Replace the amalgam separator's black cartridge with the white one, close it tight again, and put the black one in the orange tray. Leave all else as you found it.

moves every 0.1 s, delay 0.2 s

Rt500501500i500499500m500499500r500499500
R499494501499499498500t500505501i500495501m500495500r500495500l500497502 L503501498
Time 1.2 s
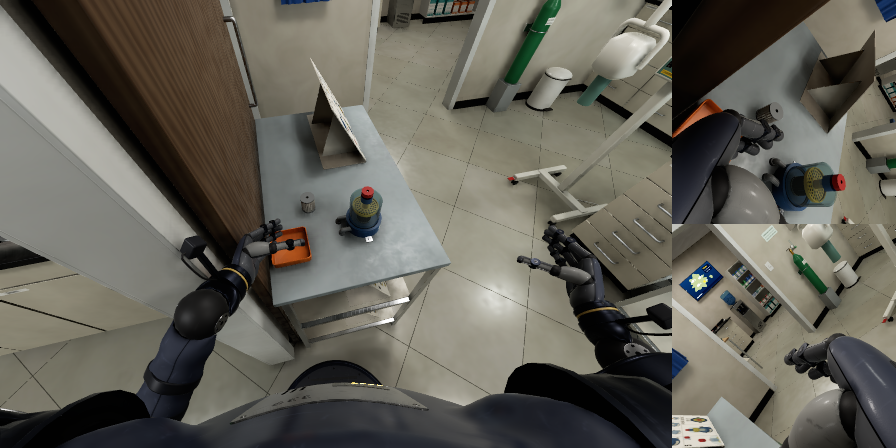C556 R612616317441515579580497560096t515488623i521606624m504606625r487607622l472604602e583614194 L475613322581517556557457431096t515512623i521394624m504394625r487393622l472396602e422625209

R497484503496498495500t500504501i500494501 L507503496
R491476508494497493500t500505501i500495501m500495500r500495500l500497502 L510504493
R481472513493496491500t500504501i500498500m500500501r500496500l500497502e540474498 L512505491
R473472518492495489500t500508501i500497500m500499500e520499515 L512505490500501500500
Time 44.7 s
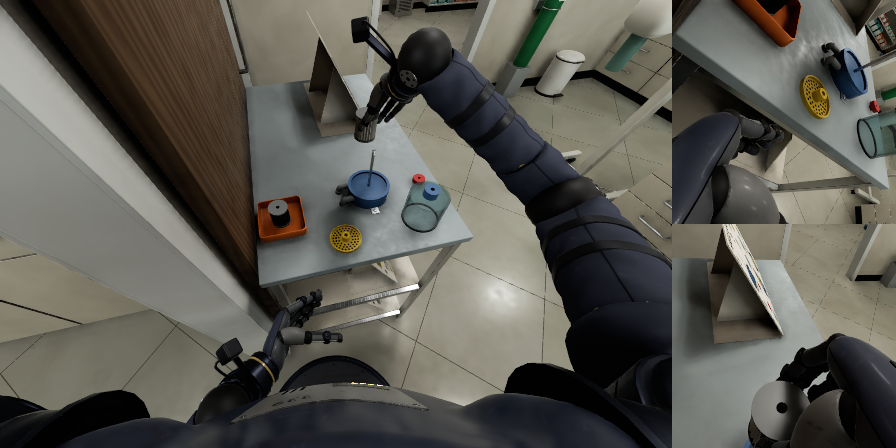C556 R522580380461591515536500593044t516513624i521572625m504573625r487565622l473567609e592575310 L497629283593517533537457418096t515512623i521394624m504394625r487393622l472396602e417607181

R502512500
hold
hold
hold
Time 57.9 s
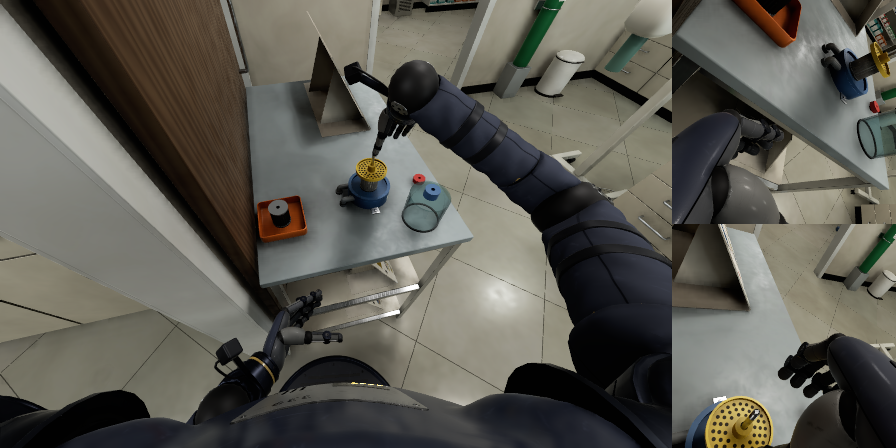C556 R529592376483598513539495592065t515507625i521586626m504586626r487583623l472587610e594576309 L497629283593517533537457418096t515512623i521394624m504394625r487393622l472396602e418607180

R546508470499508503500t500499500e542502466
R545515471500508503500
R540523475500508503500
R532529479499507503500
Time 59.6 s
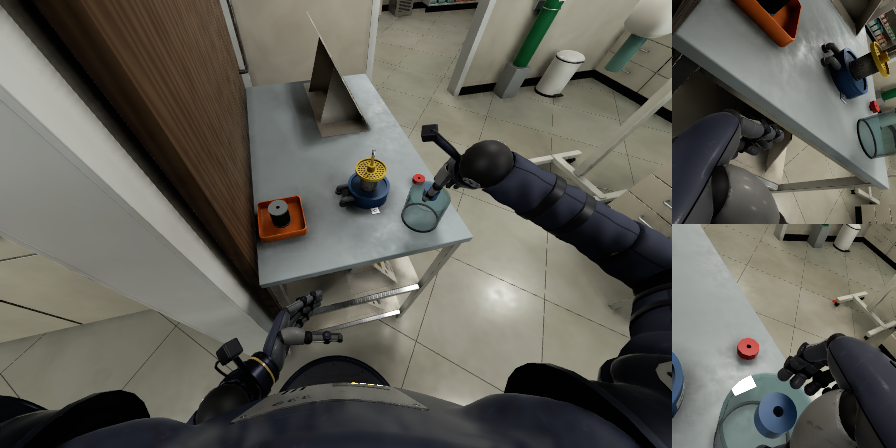C556 R562612355477596517560500580058t515509625i521583626m504583626r487583622l473583609e622582280 L497629283593517533537457418096t515512623i521394624m504394625r487393622l472396602e417607180

Rt500510500i500487500m500487500r500488500l500489500
Rt500510500i500494500m500494500r500492500l500496500
Rt500511500i500494500m500500499r500494500l500496500
R500501500t501505499i500496499m500498499r500496500l500496500
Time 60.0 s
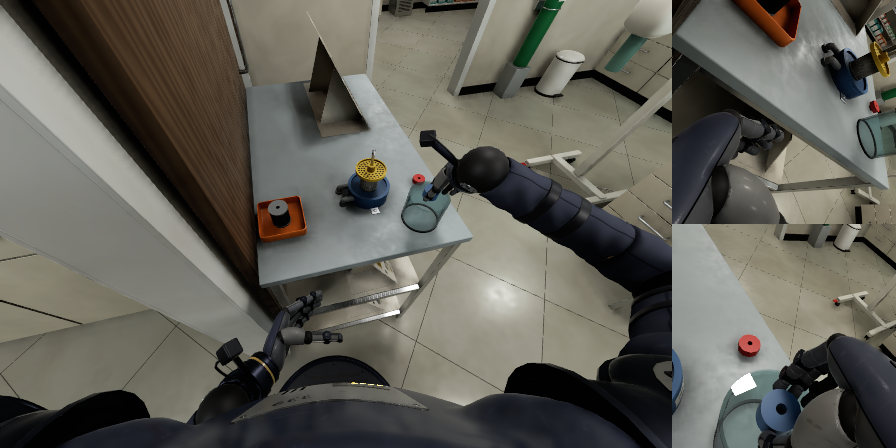C556 R562614355477596517560500580035t515520625i521569626m504569626r487570622l473570609e622583279 L497629283593517533537457418096t515512623i521394624m504394625r487393622l472396602e417607180

R500500500t501510497i500492498m500495498r500496500
R500494500t502515495i499489496m500493498
R500486501500499500500i499490497l500499500
R498472502501498500500t501518496i499488497m500492498r500496500l500496500e501489508
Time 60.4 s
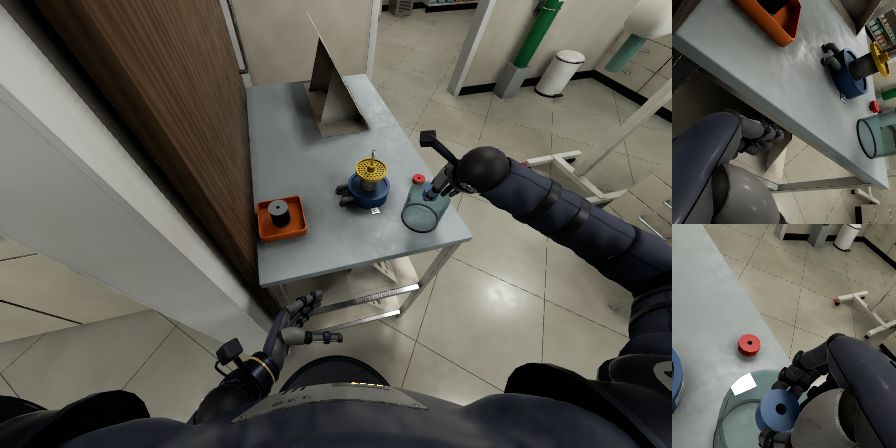C556 R562614355477596517560500580030t515522625i521567626m504568625r487563622l473565609e622583279 L497629283593517533537457418096t515512623i521394624m504394625r487393622l472396602e417607180

R495460503500496500500e499485513
R490453506500495500500e493485520
R485451510500495500500
R480452513500495499500
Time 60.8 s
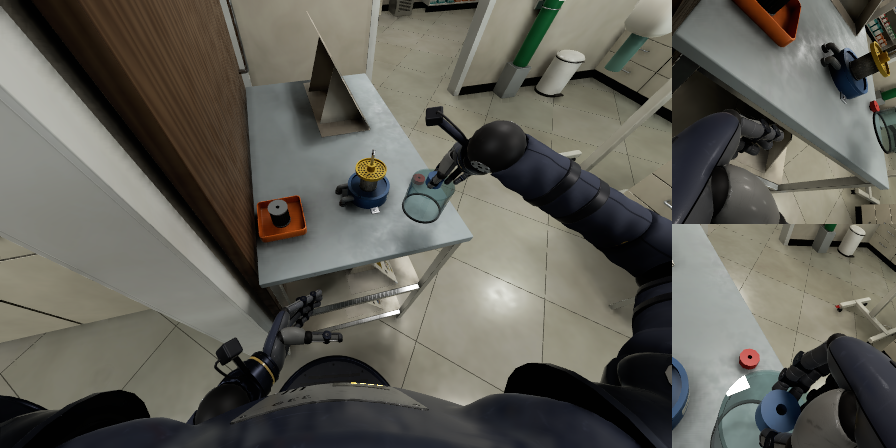C556 R561601356477596516557500582029t515522624i521566626m504567626r487559622l472561609e622579283 L497629283593517533537457418096t515512623i521394624m504394625r487393622l472396602e417607180

R477454515500495499500
R473457517500494500500
R471460518499494500500
R468463520500495499500
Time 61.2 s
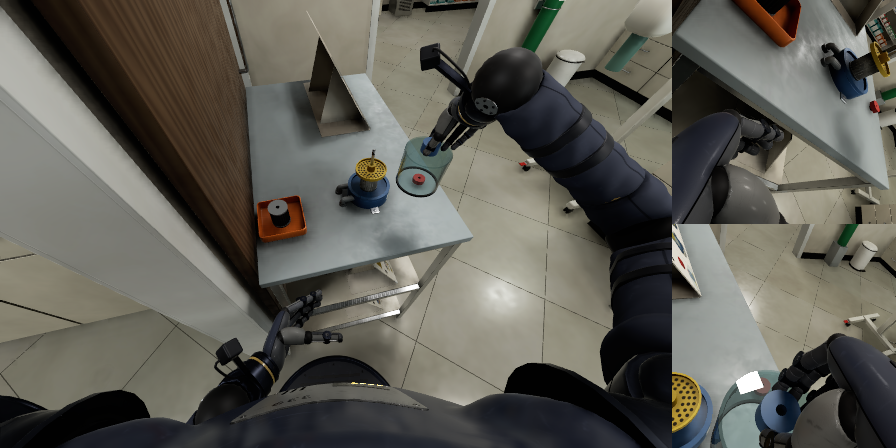C556 R552581362476596514550500586029t515522624i521566626m504566626r487559622l472561609e614573295 L497629283593517533537457418096t515512623i521394624m504394625r487393622l472396602e417607180

R465467522500495499500
R463472523500495500500
R464479523500495500500
R470492519501496500500e475487514
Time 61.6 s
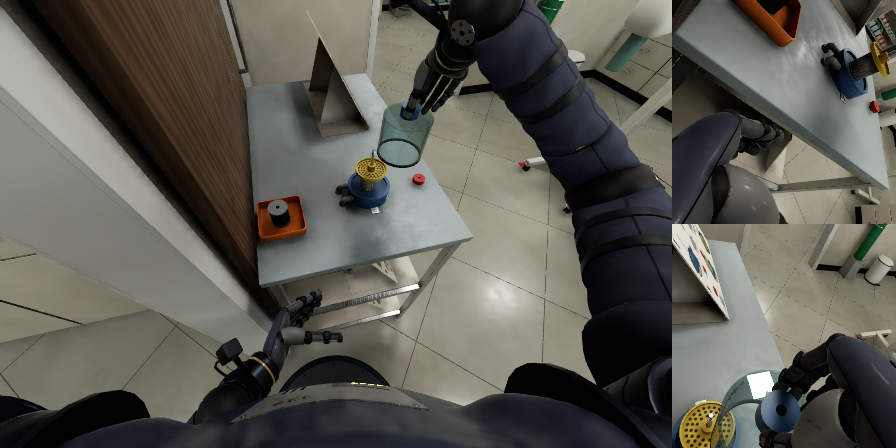C556 R540567370476596511544500590029t515522624i521566626m504566626r487559622l473561609e600565309 L497629283593517533537457418096t515512623i521394624m504394625r487393622l472396602e417607180

R479505514501497500500
R490513507501498500500
R498515502
R501509500
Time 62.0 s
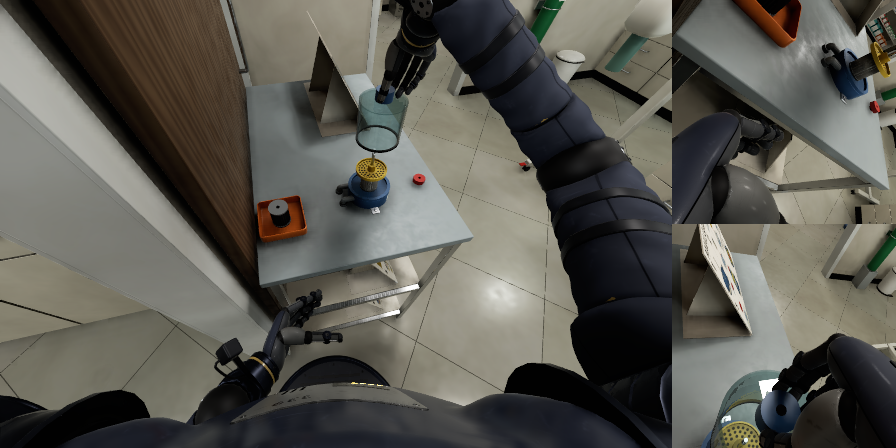C556 R527563378476597510538500592029t515522624i521566626m504566626r487559622l473561609e589560316 L497629283593517533537457418096t515512623i521394624m504394625r487393622l472396602e418607180

R500503499
hold
hold
R500511500
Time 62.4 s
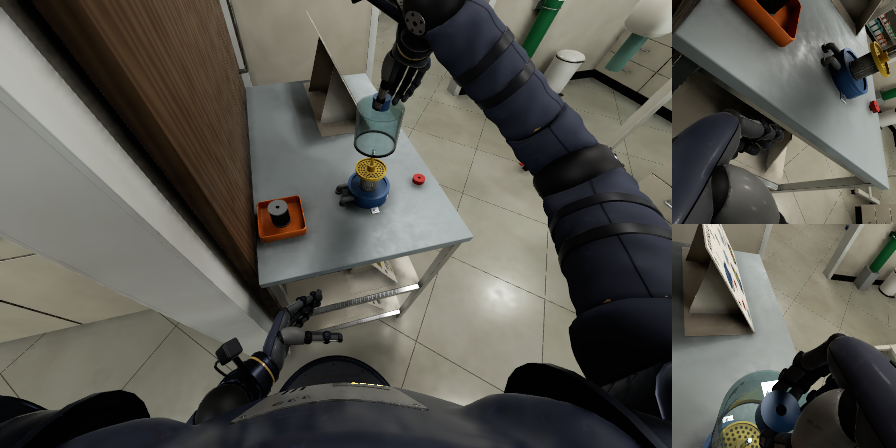C556 R526568378476596510538500593029t515522624i521566626m504566626r487559622l473561609e588563315 L497629283593517533537457418096t515512623i521394624m504394625r487393622l472396602e417607180

R501524501
R501533501
R500535501
R499535500
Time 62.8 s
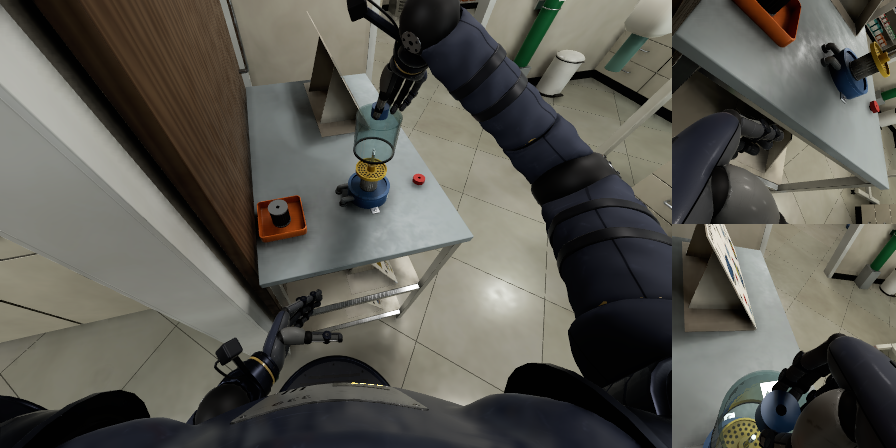C556 R526575379476596510538500593029t515522624i521566626m504566626r487559622l473561609e589566314 L497629283593517533537457418096t515512623i521394624m504394625r487393622l472396602e417607180

R500532499
R500524499
R500515499
R500506500
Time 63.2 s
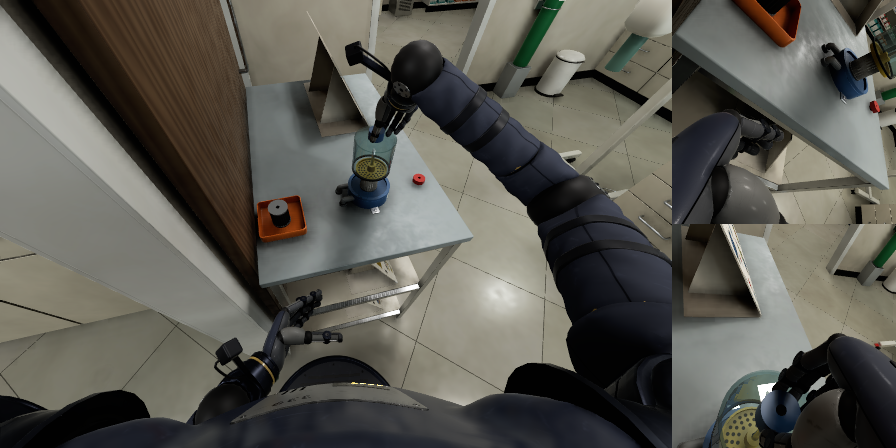C556 R526589379476596510538500593029t515522624i521566626m504566626r487559622l473561609e591574311 L497629283593517533537457418096t515512623i521394624m504394625r487393622l472396602e417607180

hold
hold
hold
hold
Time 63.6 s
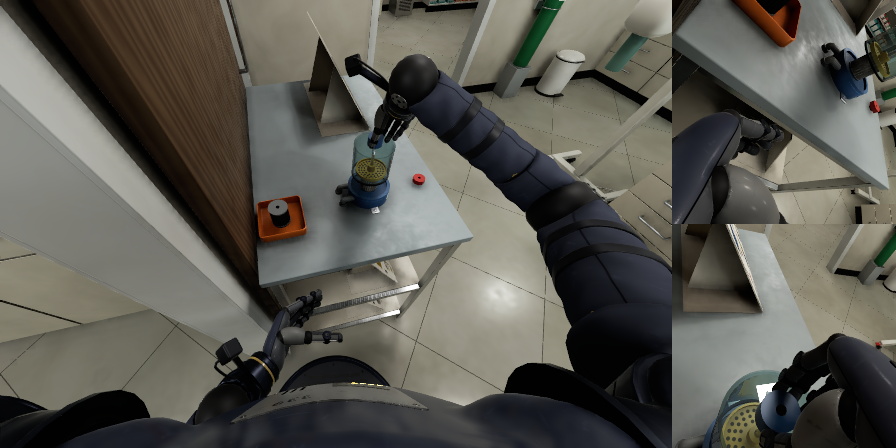C556 R526592379476596510538500593029t515522624i521566626m504566626r487559622l473561609e592576310 L497629283593517533537457418096t515512623i521394624m504394625r487393622l472396602e417607180

R501502500
R501504500
R501505500
R500504499
R500504499e502499499
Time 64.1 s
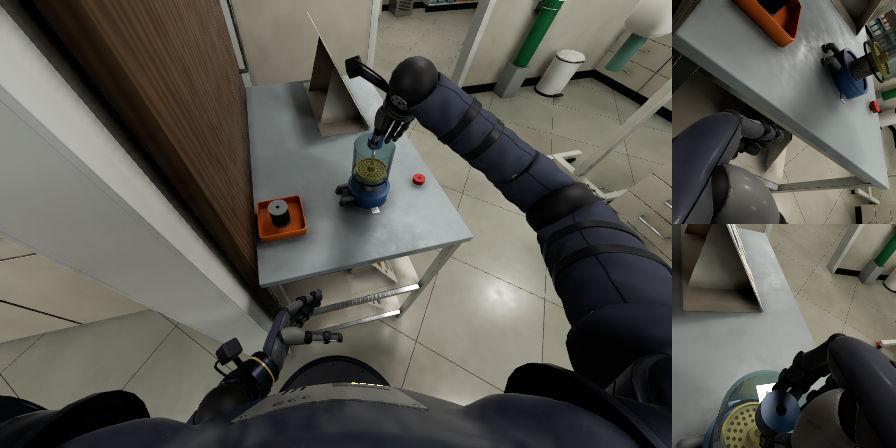C556 R526593379476596510538500593029t515522624i521566626m504566626r487559622l473561609e592577310 L497629283593517533537457418096t515512623i521394624m504394625r487393622l472396602e417607180

R500504500
R500504500
R500504499
hold
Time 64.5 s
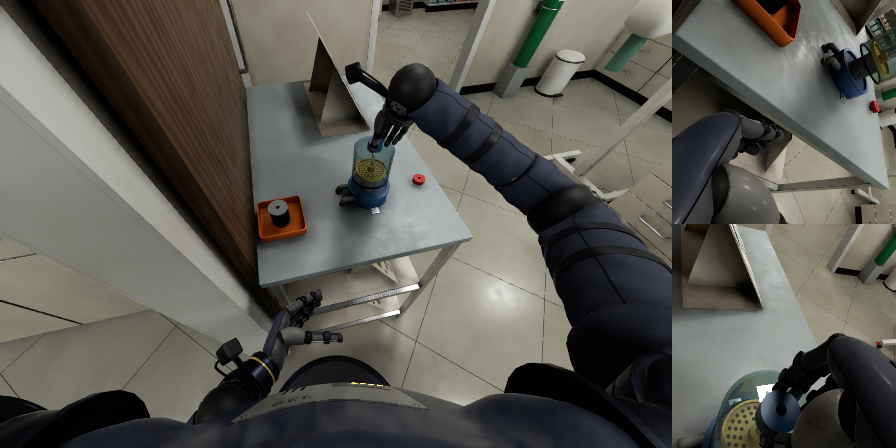C556 R526595379476596510538500593029t515522624i521566626m504566626r487559622l473561609e592577309 L497629283593517533537457418096t515512623i521394624m504394625r487393622l472396602e417607180

R500500500
hold
hold
R500503500
R500507500
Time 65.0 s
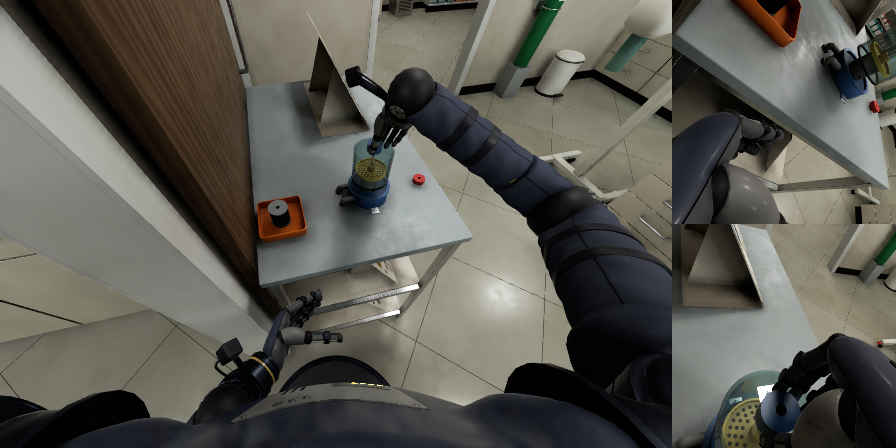C556 R526597379476596510538500593029t515522624i521566626m504566626r487559622l473561609e593578309 L497629283593517533537457418096t515512623i521394624m504394625r487393622l472396602e417607180

R500510499
R500509500
R500508500
R500508500
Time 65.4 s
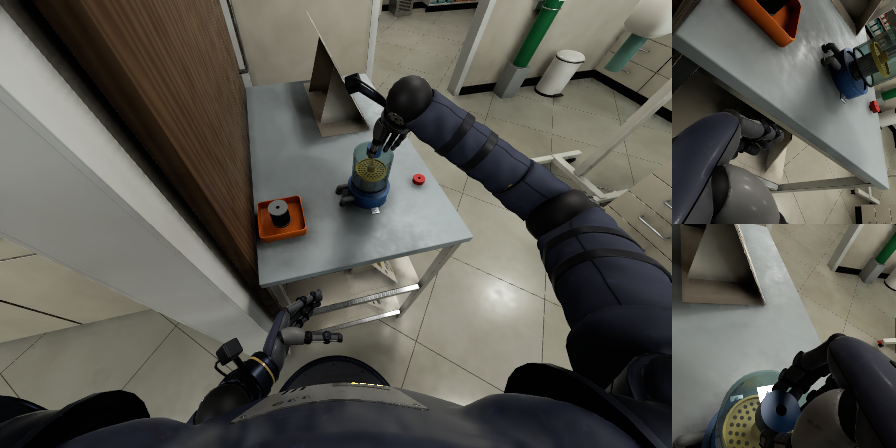C556 R526600379476597510538500593029t515522624i521566626m504566626r487559622l473561609e593579308 L497629283593517533537457418096t515512623i521394624m504394625r487393622l472396602e417607180

R500507499
R500506499
R500506500
R500506500
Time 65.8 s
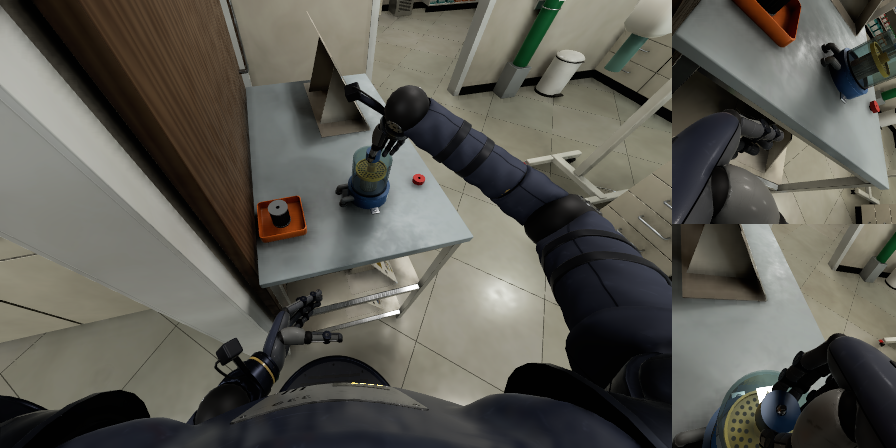C556 R526603379476596510538500593029t515522624i521566626m504566626r487559622l473561609e593581307 L497629283593517533537457418096t515512623i521394624m504394625r487393622l472396602e417607180

hold
hold
hold
R500500500500499499500t500510498i500494498m500497499
R500499500t501500500i500499500m500499500
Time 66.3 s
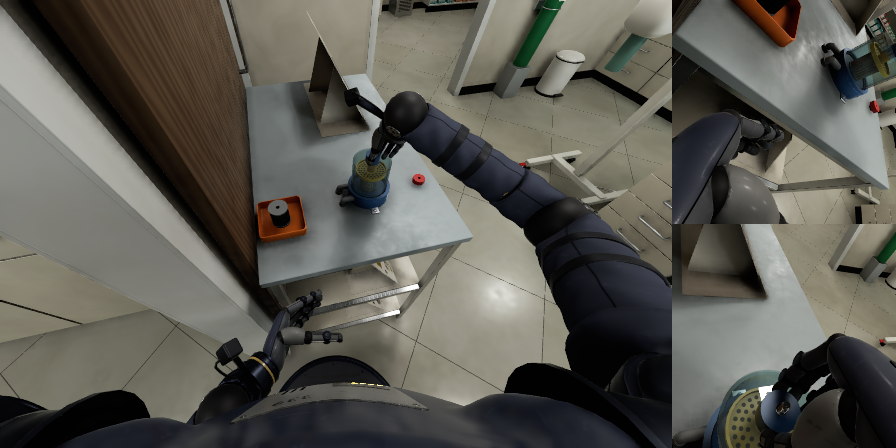C556 R526605379476596510538500593029t515522624i521566626m504566626r487559622l473561609e593582307 L497629283593517533537457418096t515512623i521394624m504394625r487393622l472396602e417607180

R500494500500499500500t500498500i500502500m500502500r500502500l500502500
R500487500t500497500i500503500m500503500r500503500l500503500
R501477500t500497500i500504500m500504500r500505500l500505500
R502471500500499499500t500494500i500509500m500509500r500512500l500512500
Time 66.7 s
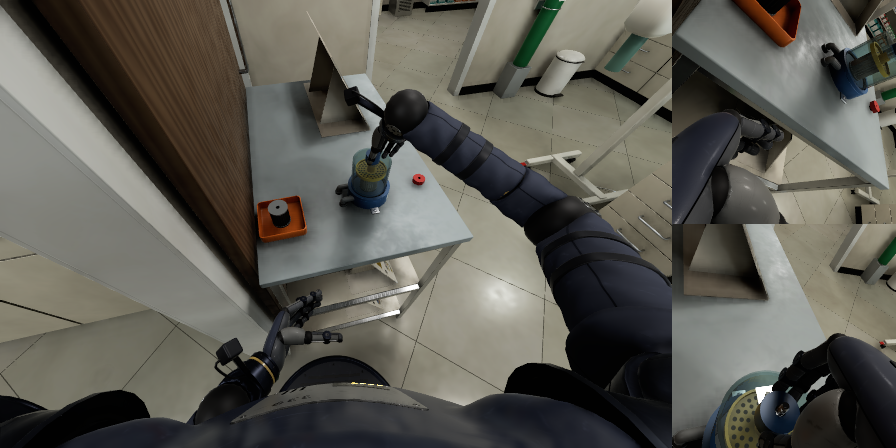C556 R526604379476597510536499593033t515519625i521568626m504568626r487559622l472562609e593582307 L497629283593517533537457418096t515512623i521394624m504394625r487393622l472396602e417607180

R510475503499497498500t500487500i500516500m500515500r500524500l499520501e506483504
R520485506499496497500t500481500i500521500m500522500r501523501l497527498
R533498510499495496500t500481499i500521499m500519500r500524500l499521496
R540509513499493495500t500489499m500514499r500517499l502512496
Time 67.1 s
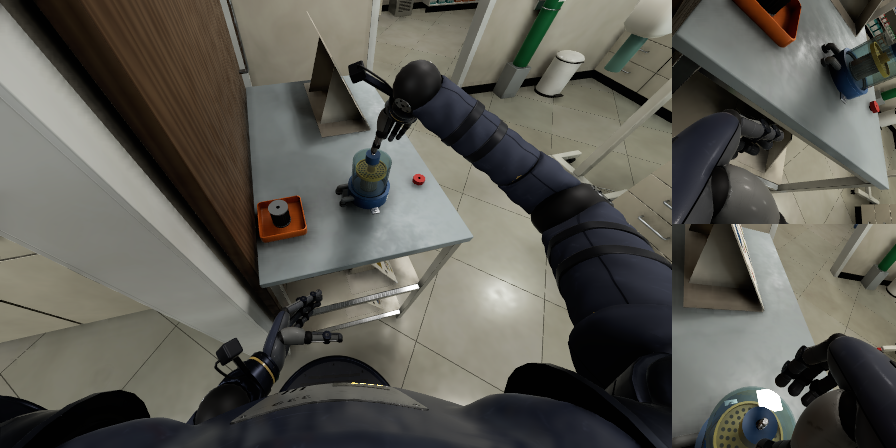C556 R529594380478597509534499594055t515510625i521581626m504580626r487578622l472579611e594577309 L497629283593517533537457418096t515512623i521394624m504394625r487393622l472396602e417607180

R543518513498493494500l502505498
R541524512498493494500i500502500
R537530512499492494500
R534535511499492494500l500502499
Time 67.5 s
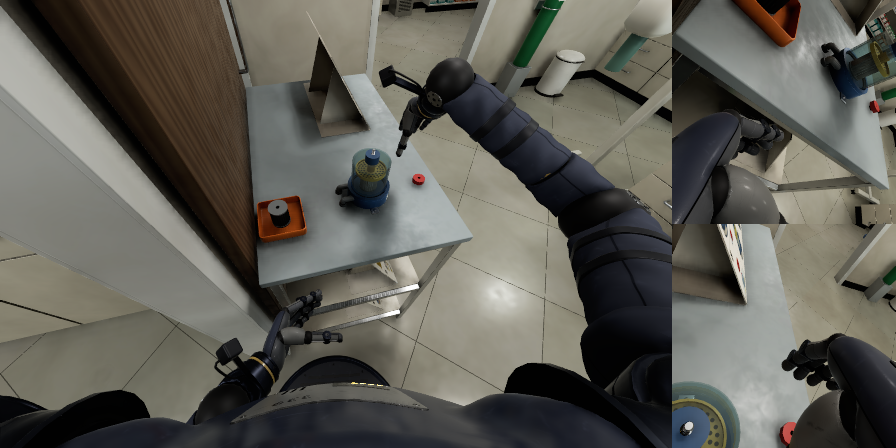C556 R546598385485599505524499597087t515496624i521598625m504598625r487598622l472596606e602575305 L497629283593517533537457418096t515512623i521394624m504394625r487393622l472396602e417607180

R530538509499493494500
R525541508499493494500e507506491
R518541506499493494500
R511537504499494495500
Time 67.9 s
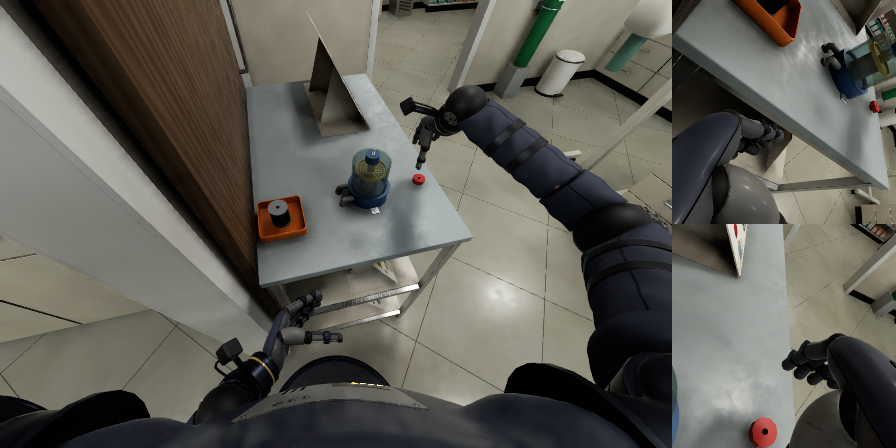C556 R559611389492600502514499599088t514495624i521599625m504598625r487599621l472598606e607578300 L497629283593517533537457418096t515512623i521394624m504394625r487393622l472396602e417607180

R505527501500496497500
R502517500500498498500
R500508500
hold
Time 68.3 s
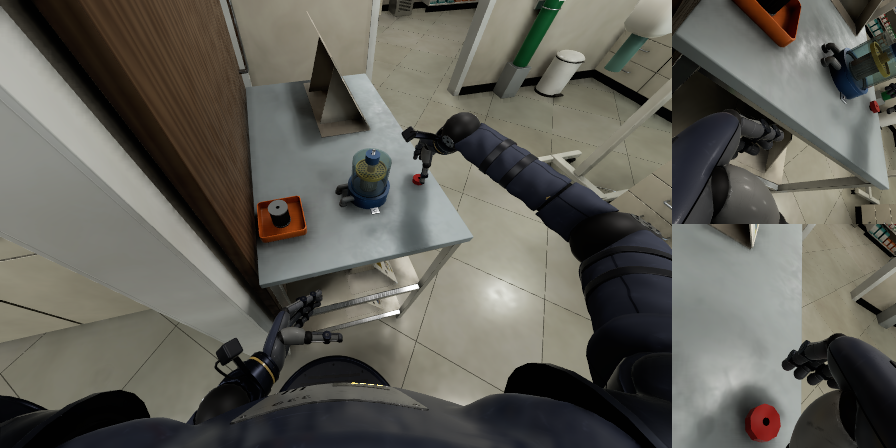C556 R565628390499600500505500600088t514495624i521599625m504598625r487599621l472598605e607581298 L497629283593517533537457418096t515512623i521394624m504394625r487393622l472396602e417607180

hold
hold
R503505500t501511500i500491500m500491500r500491500l500481504
R504511499t501514500i500488500m500488500r500488500l500478504
R504516499t500514500i500488500m500488500r500488500l501481502
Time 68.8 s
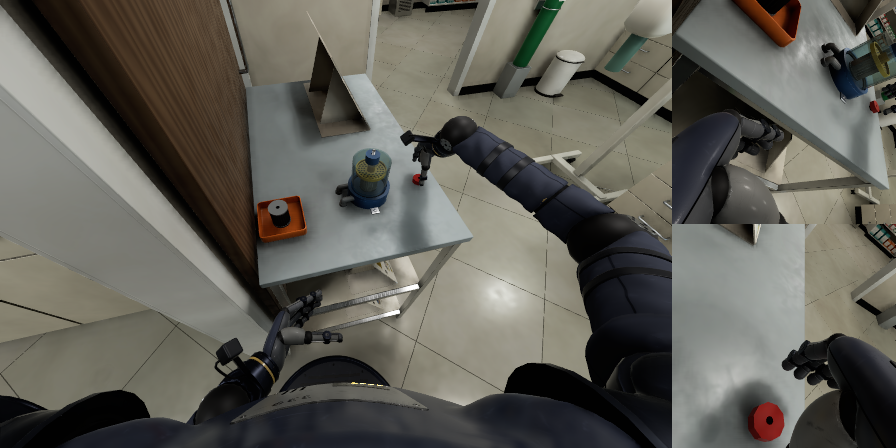C556 R565629391500600500505500600087t515496624i521598625m504598625r487599621l472598605e607582298 L497629283593517533537457418096t515512623i521394624m504394625r487393622l472396602e417607180

R503518500t500513500i500488500m500488500r500488500l501487500
R502516500t500513500i500488500m500488500r500488500l500489500
R501511500t500512500i500488500m500488500r500488500l500495500
R500505500t500510500i500488500m500488500r500488500l500496500
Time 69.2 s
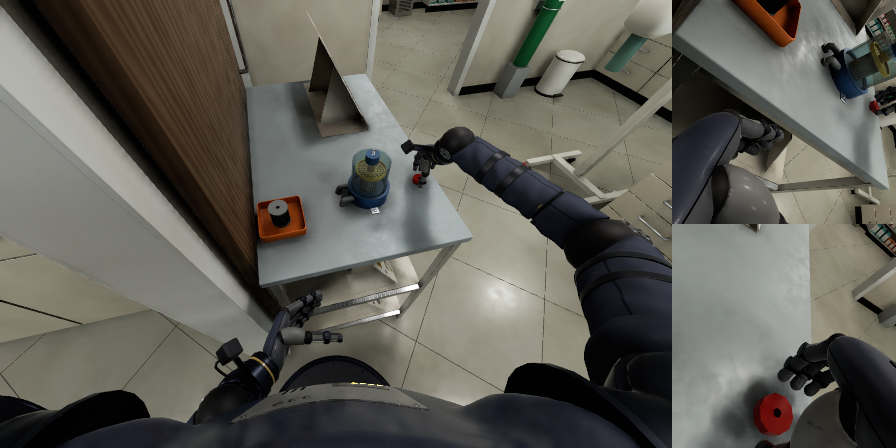C556 R566636390500600500505500600053t515513624i521582625m504582625r487582622l473573609e607584297 L497629283593517533537457418096t515512623i521394624m504394625r487393622l472396602e417607180

Rt500509500i500488500m500489500r500488500
Rt500499500i500498500m500499500r500494500l500501500
Rt500505499i500498499m501501499l500501500
Rt501512497i500496498m501500499
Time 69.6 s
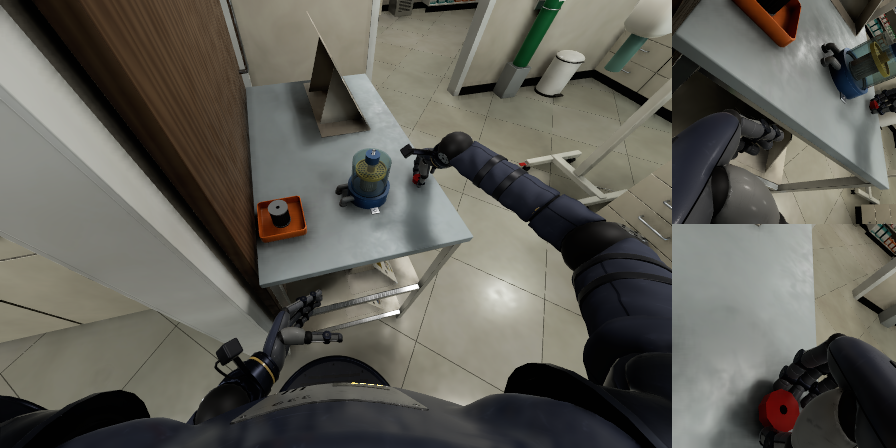C556 R567638390500600500505500600031t515523624i521570626m504569626r487569622l472567609e606585296 L497629283593517533537457418096t515512623i521394624m504394625r487393622l472396602e417607180

R500499500t501514497i500494498m500498499
R500493500500499500500t501514497i499491498m500495499r500499500l500499500
R499485500500498500500m500494499r500497500l500498500
R497472499500496500500i499490498
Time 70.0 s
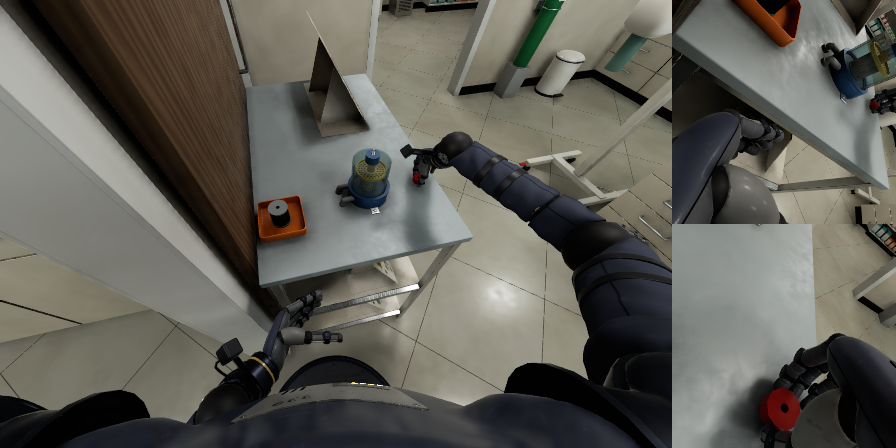C556 R567638390500600500505500600030t515526624i521570625m504571625r487567622l472568609e606585296 L497629283593517533537457418096t515512623i521394624m504394625r487393622l472396602e417607180

R493460498500493500500t501513497l500498500
R488453496500491500500t501515496i500490498m500494498e507480505
R482451494500490500500
R477452493500490500500
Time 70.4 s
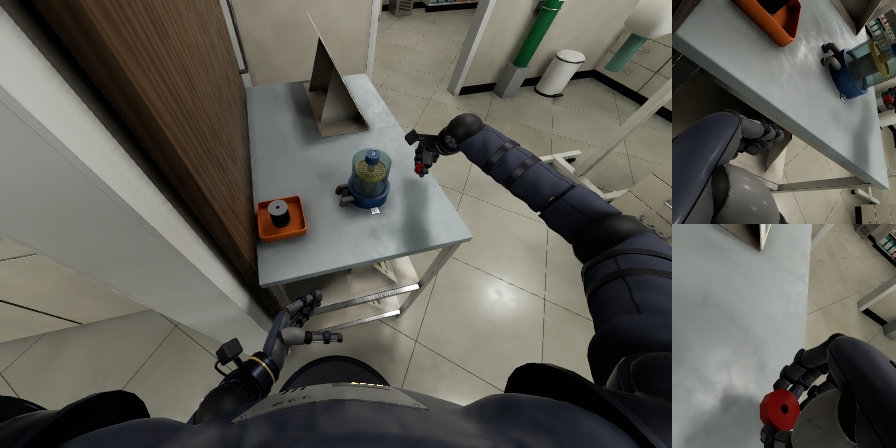C556 R565627390500600500499500600029t515525624i521569625m504570625r487564622l472566609e608581297 L497629283593517533537457418096t515512623i521394624m504394625r487393622l472396602e417607180

R472455492500490500500
R467458491500490500500
R464461490500490500500
R461465488499490500500
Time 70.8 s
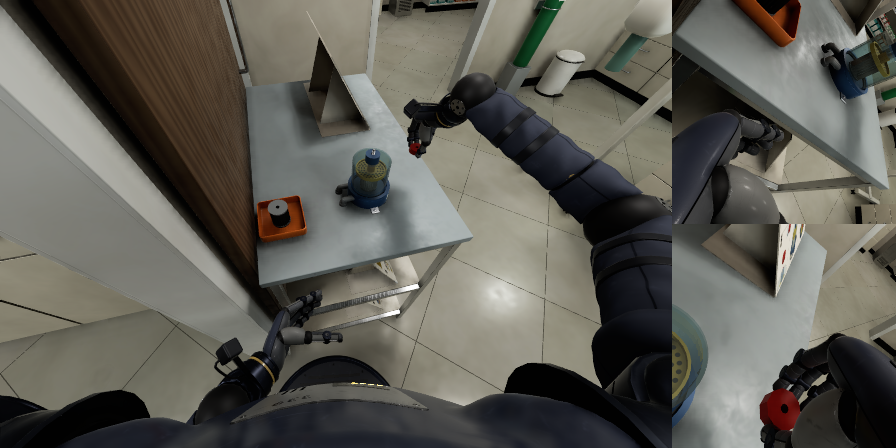C556 R554605387500600501482499598029t515525624i521569625m504569625r487564622l472566609e608574300 L497629283593517533537457418096t515512623i521394624m504394625r487393622l472396602e417607180

R459469487499490500500
R457476487500491501500e484488514
R459485488500491501500e483491513
R470500491500493500500e486501508
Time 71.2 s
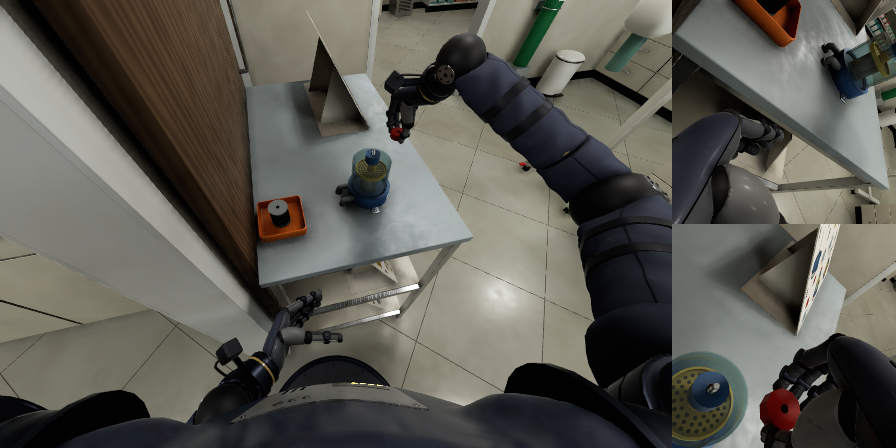C556 R537590381500600500468500595029t515525624i521569625m504569625r487564622l472566609e602569306 L497629283593517533537457418096t515512623i521394624m504394625r487393622l472396602e417607180

R482512495500495500500e492507503
R492515498
R498512499
hold
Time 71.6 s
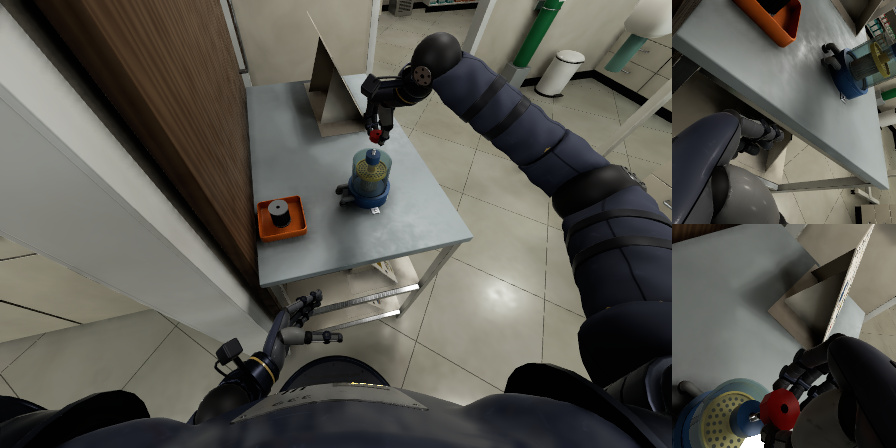C556 R526591378500600500459500591029t515525624i521569625m504569625r487564622l472566609e597568310 L497629283593517533537457418096t515512623i521394624m504394625r487393622l472396602e417607180

R500502500
hold
hold
R500502500500500499500
R500504500501500499500
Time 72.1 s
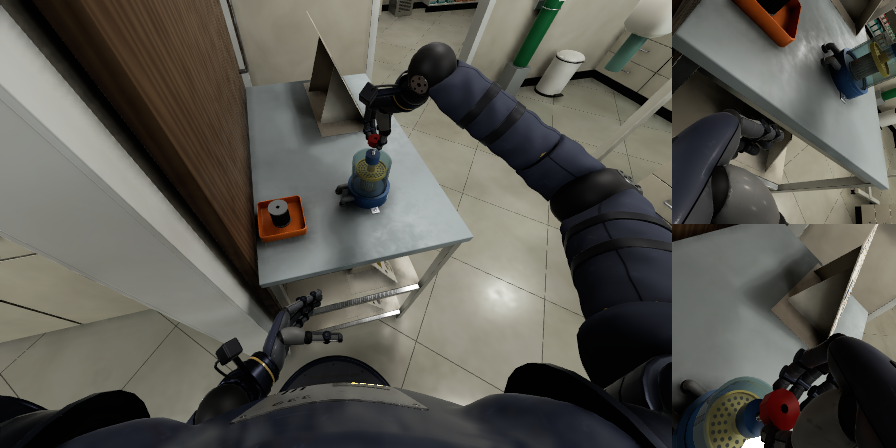C556 R526593378500600500459500591029t515525624i521569625m504569625r487564622l472566609e597570310 L497629283593517533537457418096t515512623i521394624m504394625r487393622l472396602e417607180

R500505499501500499500
R500505499
R500505500
R500505500
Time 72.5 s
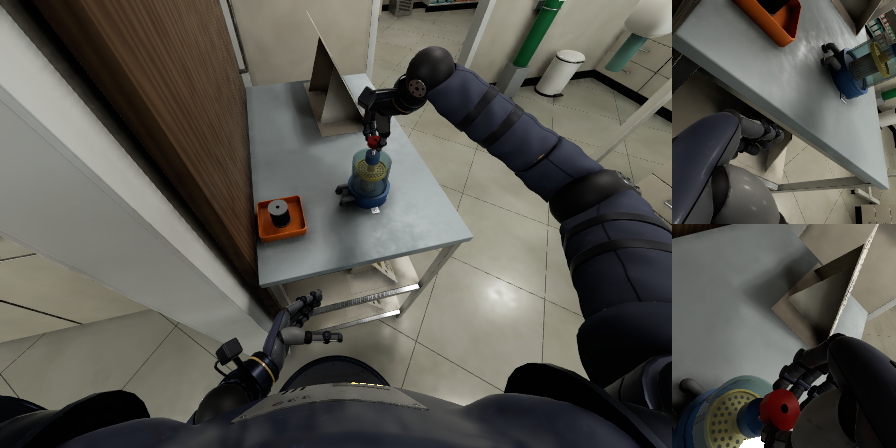C556 R526595378501600501459499591029t515525624i521569625m504569625r487564622l472566609e597570309 L497629283593517533537457418096t515512623i521394624m504394625r487393622l472396602e417607180

R500505500
R500504500
R500502500
hold
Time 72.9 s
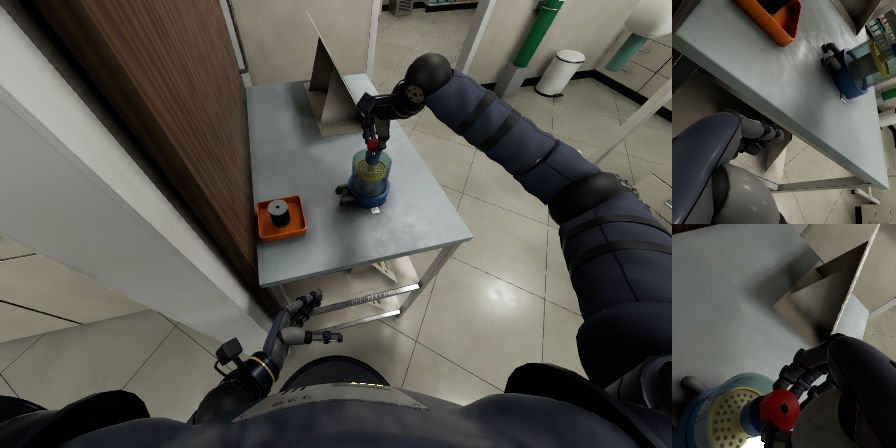C556 R525597378501600501459500591029t515525624i521569625m504569625r487564622l472566609e597571309 L497629283593517533537457418096t515512623i521394624m504394625r487393622l472396602e417607180

R500500500
hold
Rt501518495i499489497m501493497
R500502500500502500500t501524492i499485496m501491497
R500503500500507500500t502525492
R500503500500525500500t502526492i499484496m500490497r500499500
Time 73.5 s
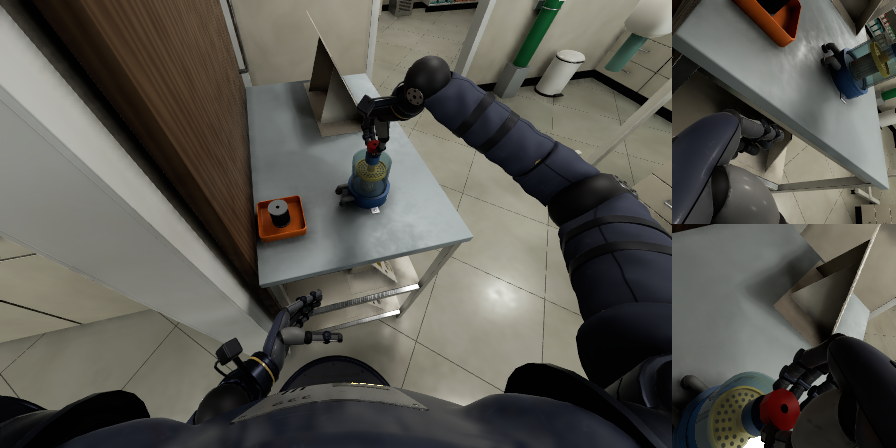C556 R526598378501600501459500591029t515526624i521569625m504569625r487564622l472566609e597572309 L497629283593517533537457418096t515512623i521394624m504394625r487393622l472396602e417607180

R500501501500544500500
R500501502500553499500
R500501502500555499500
R501501502500556500500e453497516
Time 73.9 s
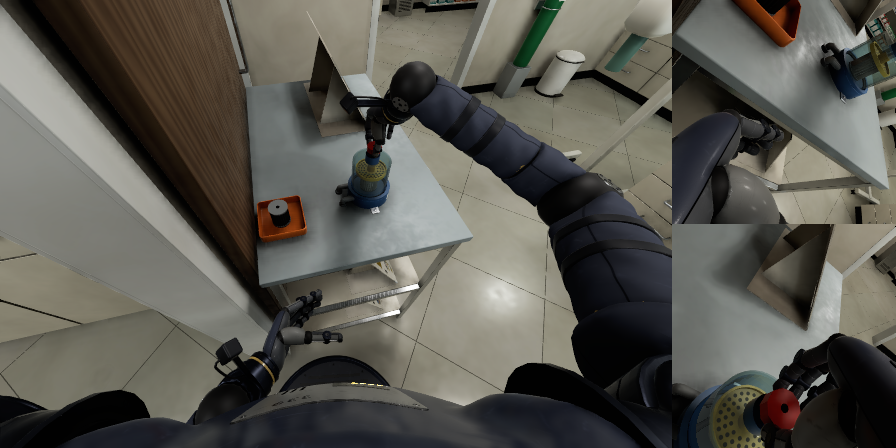C556 R525599378501600500493500600028t515526624i521569626m504570625r487563622l472566609e592573311 L497629283593517533537457418096t515512623i521394624m504394625r487393622l472396602e417607181

R501501501500552500500t501524492i500485496e456492514
R501499501500533499500
R501497500t501523493i499486496m501491497e490492504
Rt502522493
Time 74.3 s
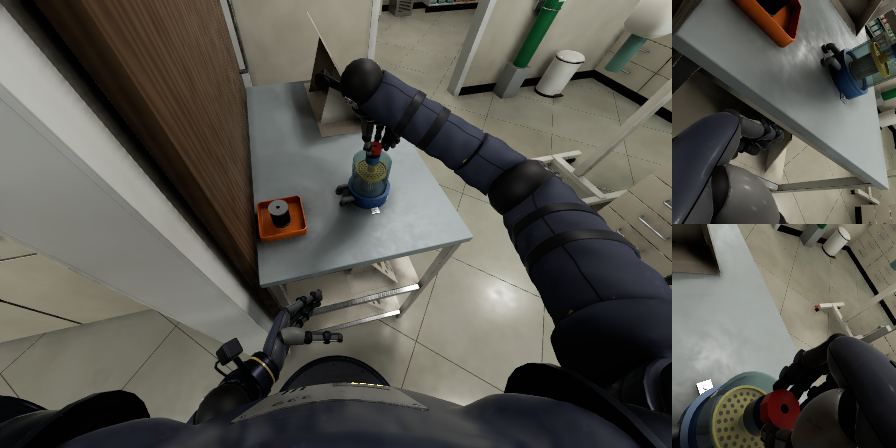C556 R525599379501600500560500580028t515526624i521569626m503569625r487563622l472566609e574572318 L497629283593517533537457418096t515512623i521394624m504394625r487393622l472396602e417607180

R502497500500500500500
Ri499487496
hold
Rt501516496i499490498m500494498
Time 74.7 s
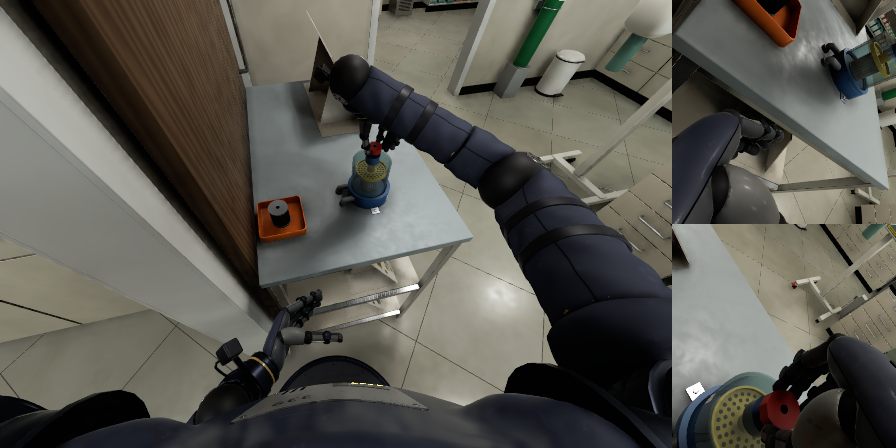C556 R525599378502600499574499567028t515525624i521569626m504569625r487563622l472566609e571570318 L497629283593517533537457418096t515512623i521394624m504394625r487393622l472396602e417607180

R504499502t500506499i500497499m500498499
R506500506500499500500t500499500i500501500m500501500r500501500l500501500
R507501513500496500500t500499500i500503500m500503500r500503500l500503500
R507502521500493500500t500500499i500505500m500505500r500504500l500504500
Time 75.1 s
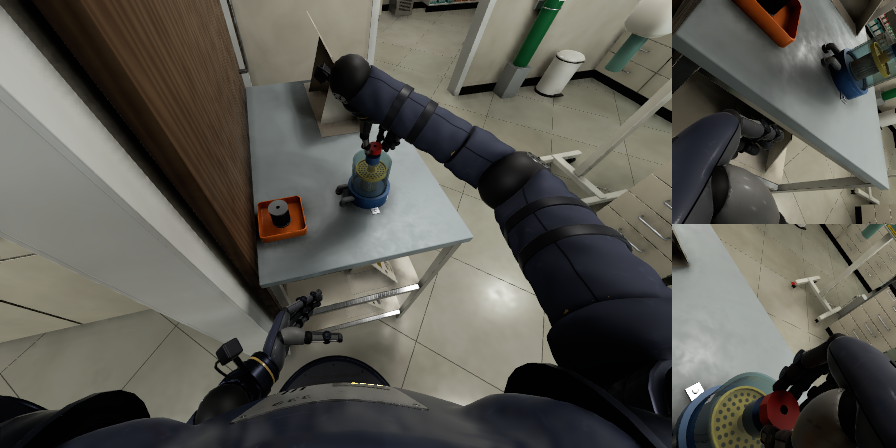C556 R526599379502600499574499567029t515525624i521569626m504569625r487563622l472566609e572570318 L497629283593517533537457418096t515512623i521394624m504394625r487393622l472396602e417607180

R509502526500491500500t501503499i500506500m500505500r500505500l500505500
R513502526500491500500t501501499i500511500m500511500r500514500l500516500
R519502519500491500500t499501499i500512500m500512500l500517500
R522501508500490500500t496499499m500509500r500512500
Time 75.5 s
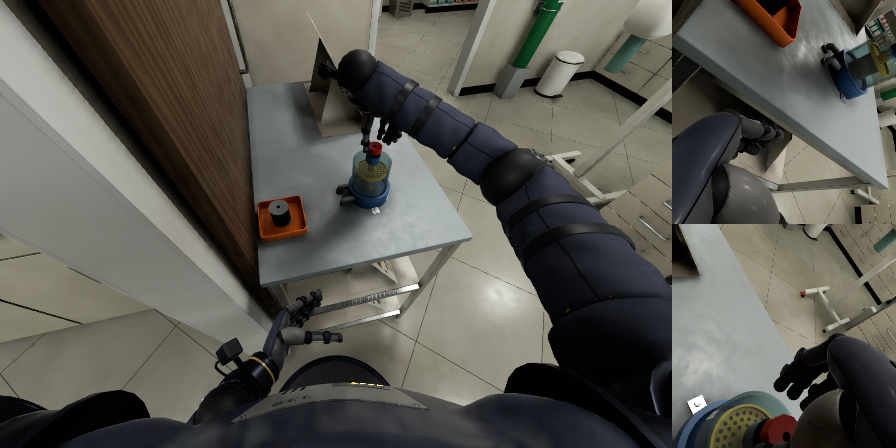C555 R528599386501600499568500573049t517509625i521572625m504573625r487567622l472570609e572568319 L497629283593517533537457418096t515512623i521394624m504394625r487393622l472396602e418607181

R520500495501490500500t494499500r500508500
R514501485500490500500t491497500
R503502480500489500500t491494500
R492502480500489500500t494492500e516503494
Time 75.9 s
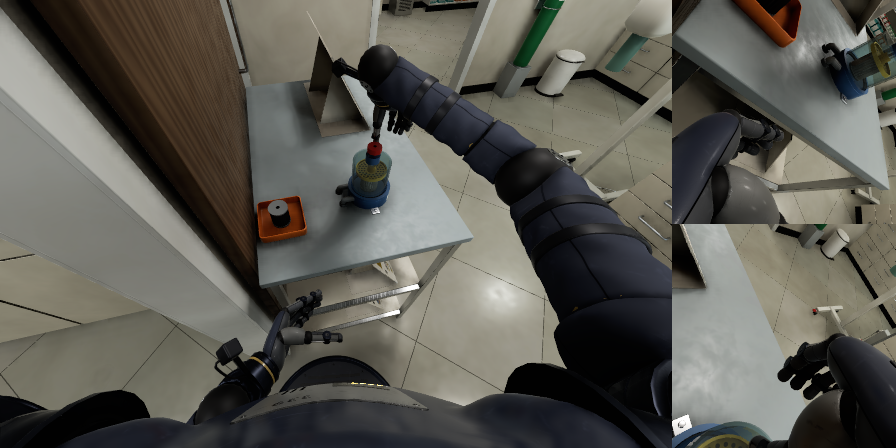C556 R534599391502600499560500580056t521513624i521584625m504584625r487581622l472586609e579568317 L497629283593517533537457418096t515512623i521394624m504394625r487393622l472396602e417607180

R481501485500489500500t498491500
R476500494500490500500t500495500
R476501504500490500500t503495500
R478500513500491500500t507498500
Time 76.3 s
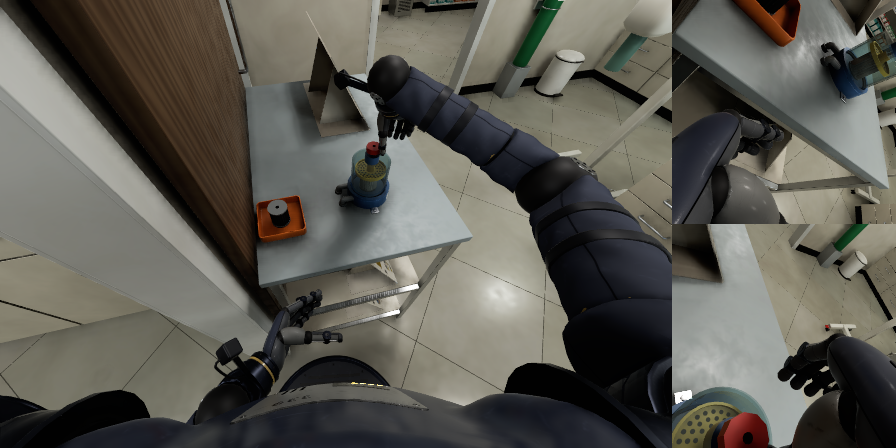C556 R533599383502600500546499589059t509510624i521584625m504584625r487584622l472586609e585569315 L497629283593517533537457418096t515512623i521394624m504394625r487393622l472396602e417607181

R486500520500491500500t509503501
R496500524500491501500t511507501
R509501522500491500500t505510500
R518501514500491500500t500512500
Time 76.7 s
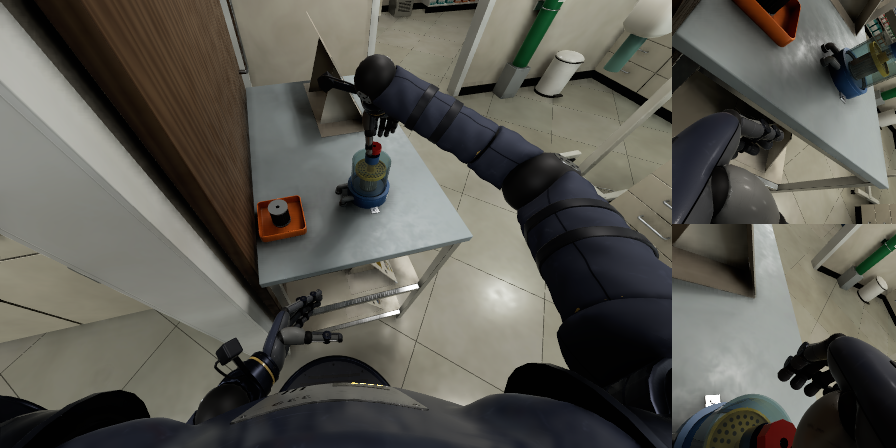C555 R525599387502600500533499594070t513499624i521584625m504584625r487584622l472586609e580569318 L497629284593517533537457418096t515512623i521394624m504394625r487393622l472396602e417607181

R521500502500491500500t496511500
R520501491500491500500t493506500
R512502482500490500500t491499500
R502503478500490500500t491493501
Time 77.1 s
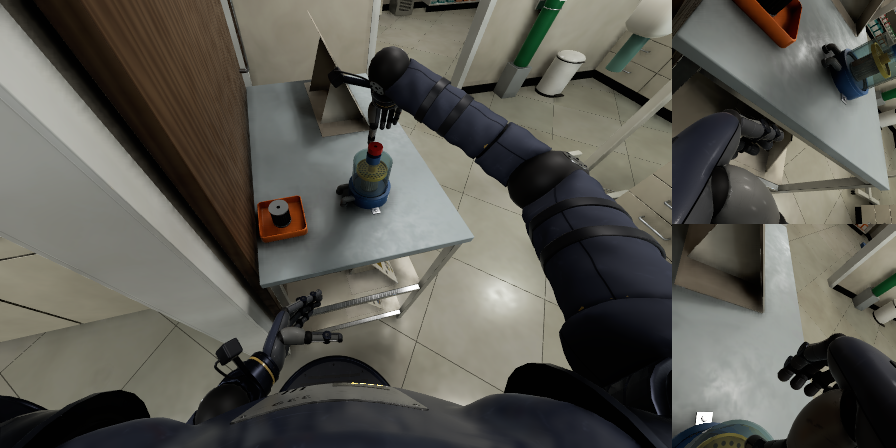C556 R529599392502600500521500598054t524515624i521584625m504584625r487585622l472586609e583568316 L497629283593517533537457418096t515512623i521394624m504394625r487393622l472396602e418607180

R488502480500489500500t494488501e512502494
R477501485500489500500t498487501
R473501495500490500500t502489500
R473501505500491501500t506493500
